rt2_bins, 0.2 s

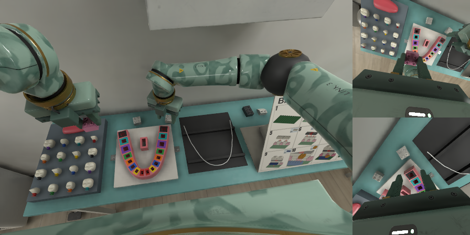R 451 -24 98, -1 0 -100, -52 -85 1, 48. L 352 172 280, 14 1 -99, 8 -100 0, 30. Base. Head -9 57. Camera 115 -10 623, 53 -8 -84, -15 -99 0

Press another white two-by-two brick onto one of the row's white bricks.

0 149 124 108 128 128 161 143 115 127 146 128 128 128 255 128 128 128 128 128
